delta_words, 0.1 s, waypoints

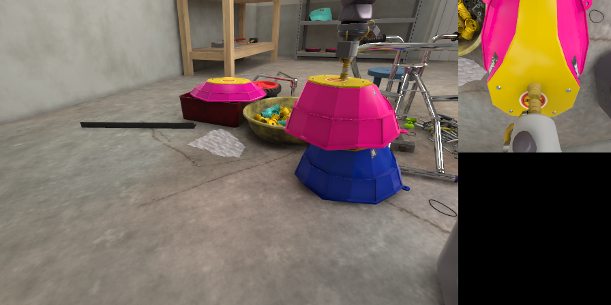R 293 128 665, -1 100 0, 74 0 -67, 0. Camera 443, -1 45 89, 100 2 0

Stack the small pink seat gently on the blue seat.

R right 22 away 4 cw 5
